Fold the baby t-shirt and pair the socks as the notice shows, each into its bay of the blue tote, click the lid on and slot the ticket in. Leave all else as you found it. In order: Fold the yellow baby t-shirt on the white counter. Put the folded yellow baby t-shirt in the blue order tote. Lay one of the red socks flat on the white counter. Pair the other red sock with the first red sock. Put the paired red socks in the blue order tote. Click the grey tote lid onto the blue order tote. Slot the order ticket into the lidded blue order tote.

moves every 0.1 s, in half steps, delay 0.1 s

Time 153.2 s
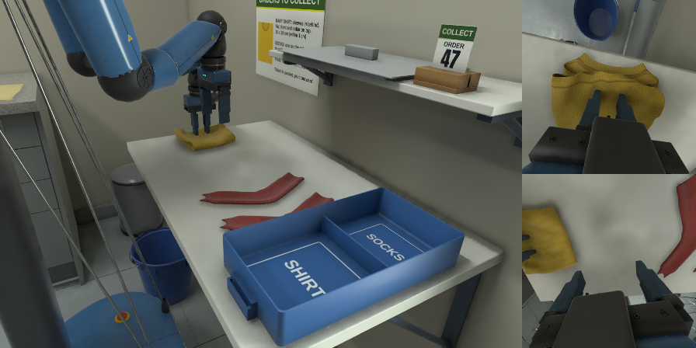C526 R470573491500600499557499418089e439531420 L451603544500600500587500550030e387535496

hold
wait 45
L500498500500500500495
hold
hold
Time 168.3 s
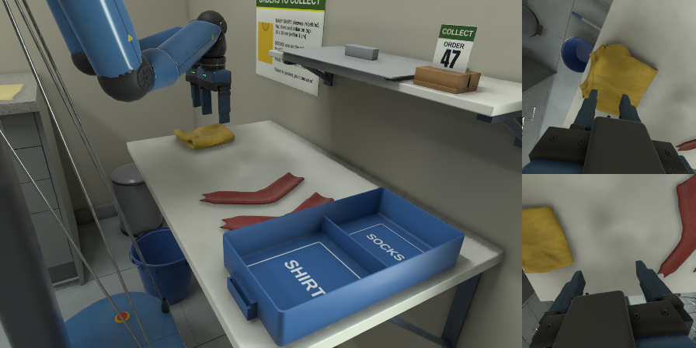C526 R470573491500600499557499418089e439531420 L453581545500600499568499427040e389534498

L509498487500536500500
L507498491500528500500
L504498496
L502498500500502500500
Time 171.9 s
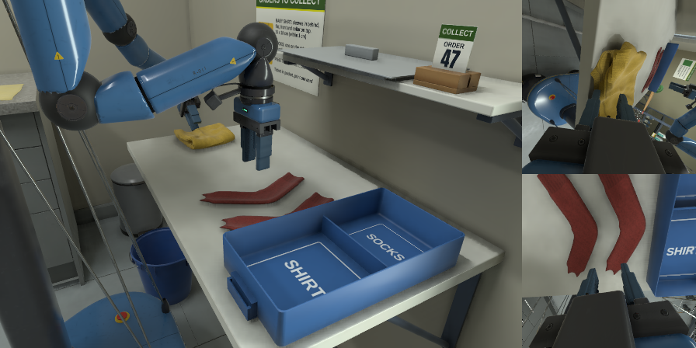C526 R499576420500600500557500418041e426536393 L446601554542558430529418450031e396520536

R503500494 L507500489
R504498496 L507500489
R504498496 L507500489
R502500496 L505500489
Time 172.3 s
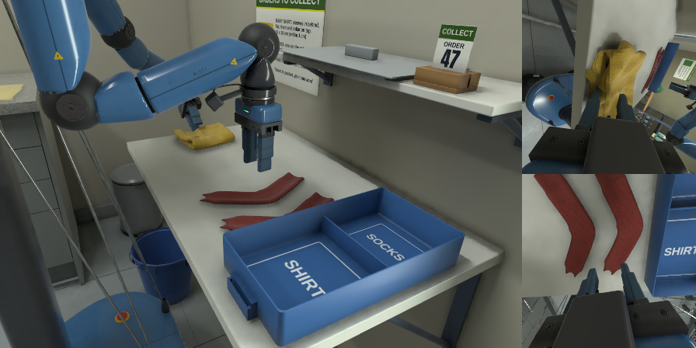C526 R500576419500600500557500418041e427536393 L447601552541558430529418450031e396522533

L505500491
L505500491
L503500494
L502498496
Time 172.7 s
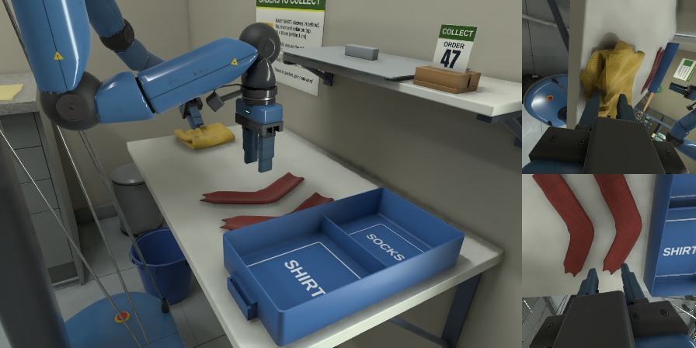C526 R500576418500600500557500418041e427536393 L448601549542558430529418450031e396523530

hold
L500500500
hold
hold
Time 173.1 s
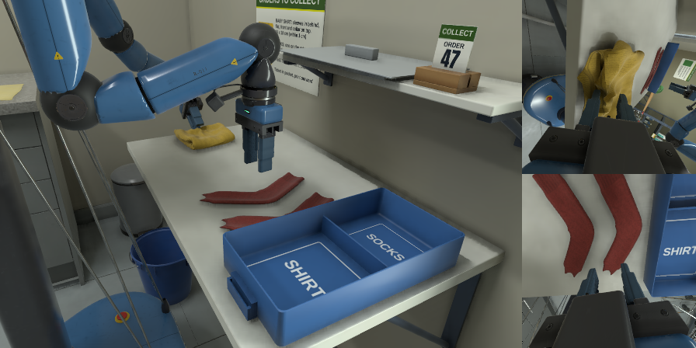C526 R500576418500600500557500418041e427536393 L449601549542558430529418450031e396523530

L500500500500500500494
hold
hold
hold
hold
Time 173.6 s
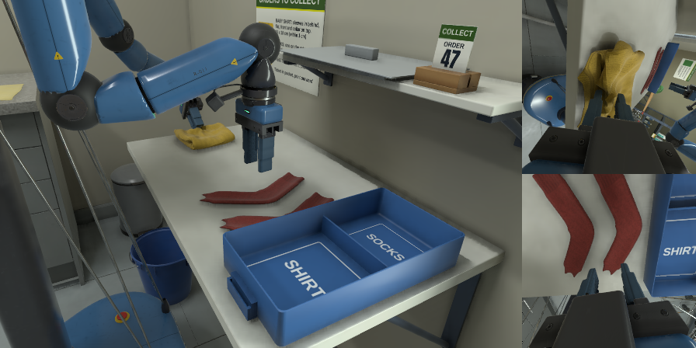C526 R500576418500600500557500418041e427536393 L449601549542558430529418450025e396523530

hold
L500500500500500500494
L498500500
L498502502500500500493
L498504502
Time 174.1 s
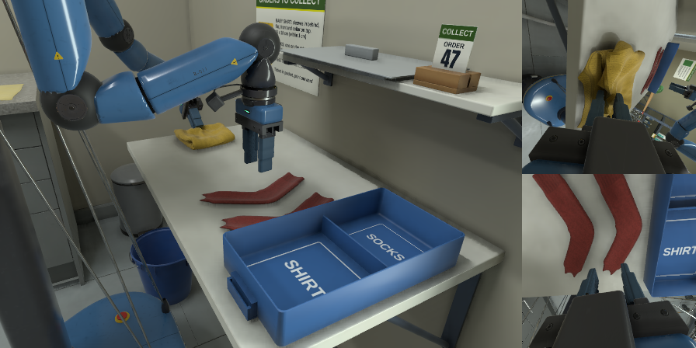C526 R500576418500600500557500418041e427536393 L448601549542558430529418450013e396523530

L498502502500500500496
L498502500
L498504502500500500495
hold
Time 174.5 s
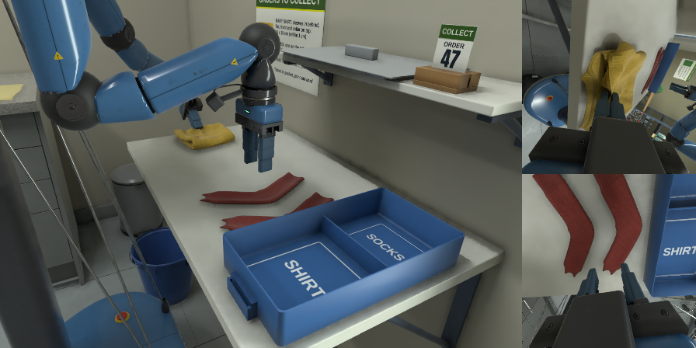C526 R500576418500600500557500418041e427536393 L448602550542558430529418450002e396522531

L498502502
hold
hold
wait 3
L503494494504500504500
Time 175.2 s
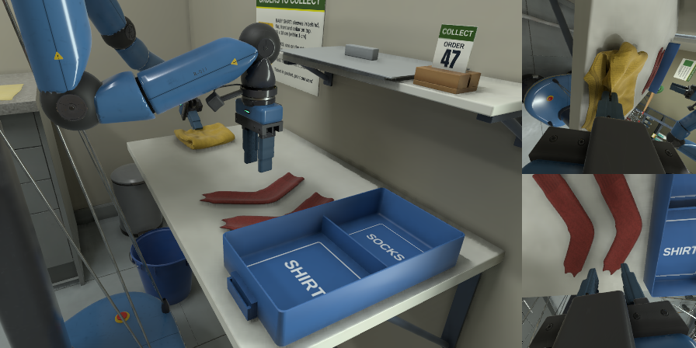C526 R500576418500600500557500418041e427536393 L448602550542558430529418450002e397521533

L507486487509500505500
L506482483511500505500
L508480481511500505500
L508480479509500507500
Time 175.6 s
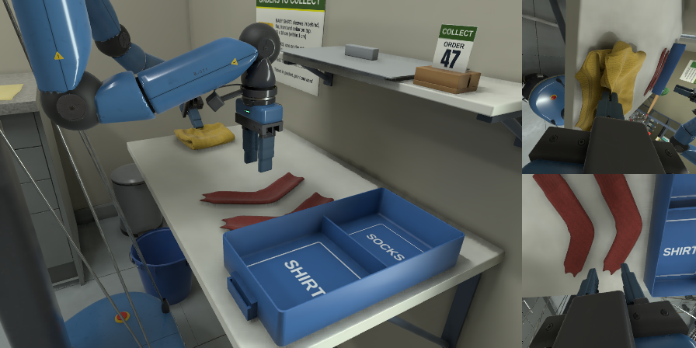C526 R500576419500600500557500418041e427536393 L449600548540563433532422446002e394527524

L510480481509500507500
L510480481511500505500
L512480479511500505500
L513478476513498509500
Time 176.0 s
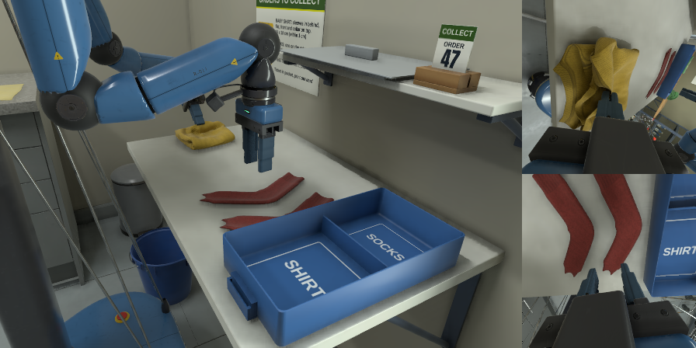C526 R500576418500600500557500418041e427536393 L451595544536570438535428440002e391531514

L513474474517500512500
L515472472521500512500
L517468472521500512500
L519468470519500512500
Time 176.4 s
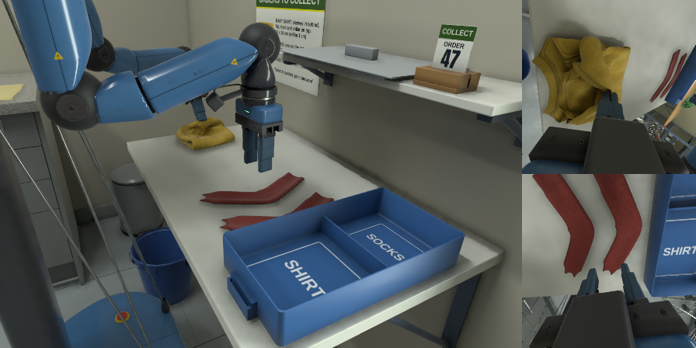C526 R500576418500600500557500418041e427536393 L454590538531580449541440431002e389533505

L519470470519500512500
L518474468519500512500
L520476467519500512500
L520482467519500512500
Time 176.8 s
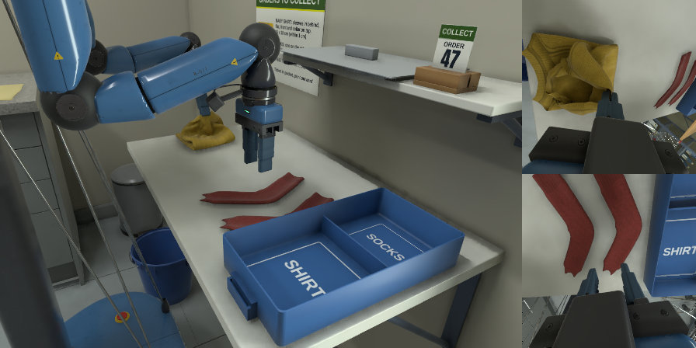C526 R500576418500600500557500418041e427536393 L458583531523590462546456423002e387534498

L520488467519500512500
L520494467519500510500
L520498467519500510500
L520500465519500512500
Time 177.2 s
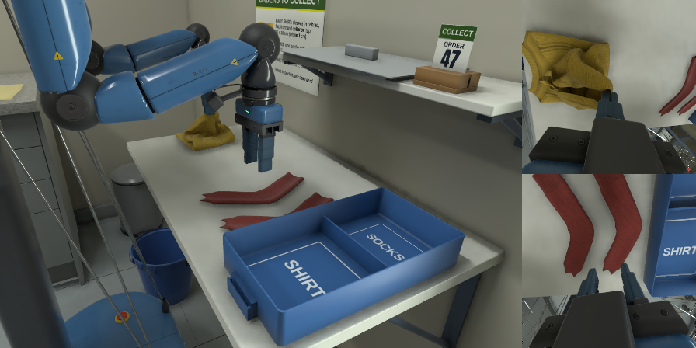C526 R500576418500600500557500418041e427536393 L463581524515596476549472418002e387535495

L518500468517500512500
L512498481511500507500
hold
hold
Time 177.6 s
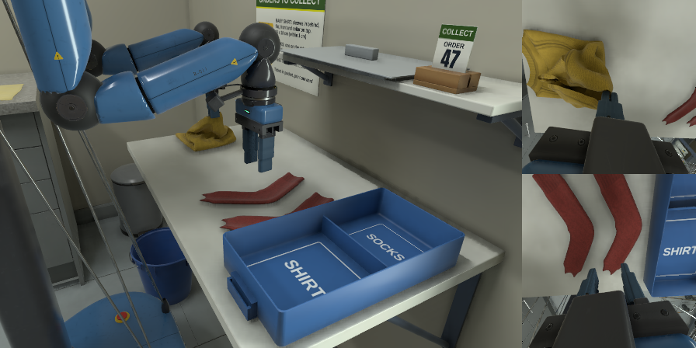C526 R500576418500600500557500418041e427536393 L466581518507599488551486415002e389534494

hold
hold
L504496496502500502500
L507492489506500503500
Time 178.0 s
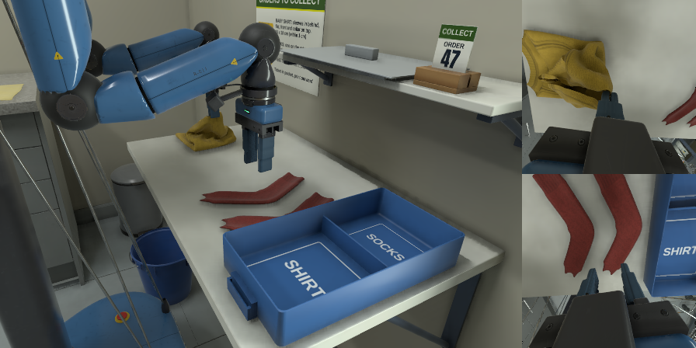C526 R500576418500600500557500418041e427536393 L466581518508599488551486415002e389534494

L508492485507502505500
L508492483507502505500
L510494483509500505500
L510494483509500505500
